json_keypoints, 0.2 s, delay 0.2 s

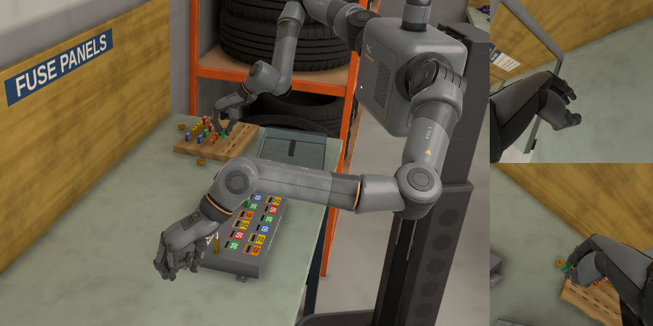R 479 -265 139, 0 -1 -100, 89 -46 1, 3, tips 16 39 123, 25 58 124, 6 58 124, -14 43 56. L 668 437 168, -1 1 -100, -98 -17 1, 30, tips 17 -24 124, 26 -70 125, 6 -70 124, -13 -40 67. Base. Camera 740 1327 872, -18 -87 -46, -98 18 5
{"right": {"points": [478.7, -264.3, 259.1, 469.0, -260.2, 139.0, 489.2, -270.7, 139.2], "thumb": [16.3, 38.7, 122.8], "index": [24.5, 58.4, 124.2], "middle": [5.6, 57.7, 124.3], "ring": [-13.5, 42.8, 56.5]}, "left": {"points": [668.9, 434.9, 288.0, 642.8, 432.3, 168.3, 692.3, 441.0, 167.8], "thumb": [16.9, -23.5, 123.6], "index": [25.7, -70.4, 124.7], "middle": [5.6, -70.1, 124.2], "ring": [-13.1, -40.3, 66.6]}, "base": [0.0, 0.0, 0.000]}

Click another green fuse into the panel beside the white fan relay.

{"right": {"points": [493.3, -162.6, 262.9, 485.0, -158.5, 142.8, 502.9, -167.5, 142.9], "thumb": [23.2, 76.8, 100.9], "index": [22.5, 37.4, 114.2], "middle": [5.6, 36.8, 112.3], "ring": [-13.4, 42.4, 56.8]}, "left": {"points": [668.9, 435.0, 288.0, 642.6, 432.3, 168.2, 692.4, 441.1, 167.7], "thumb": [17.0, -23.2, 123.6], "index": [25.4, -70.6, 124.8], "middle": [5.6, -70.3, 124.3], "ring": [-13.1, -40.3, 66.7]}}
